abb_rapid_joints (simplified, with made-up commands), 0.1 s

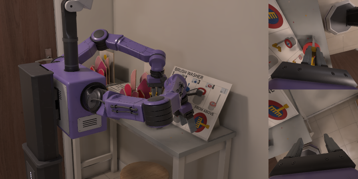R joints 156 80 29 132 55 91 33, 444 -323 942, 34 -7 -94, -19 -98 0, 72. L joints 121 6 66 84 93 94 -78, 483 -32 970, 3 6 -100, -89 46 0, 16. Torso joints 685. Base. Camera -538 -1400 1595, 52 79 -32, 84 -54 0
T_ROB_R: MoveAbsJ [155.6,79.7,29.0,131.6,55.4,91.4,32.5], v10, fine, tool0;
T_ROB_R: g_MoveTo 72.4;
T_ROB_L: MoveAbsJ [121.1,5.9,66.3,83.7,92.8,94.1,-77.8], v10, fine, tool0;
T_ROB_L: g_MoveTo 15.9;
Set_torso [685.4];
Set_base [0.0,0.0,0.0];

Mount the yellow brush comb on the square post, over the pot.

T_ROB_R: MoveAbsJ [155.4,79.3,29.2,131.3,55.7,91.0,32.6], v20, fine, tool0;
T_ROB_L: MoveAbsJ [120.4,5.8,66.0,83.6,92.6,93.4,-77.5], v40, fine, tool0;
T_ROB_L: g_MoveTo 0.0;
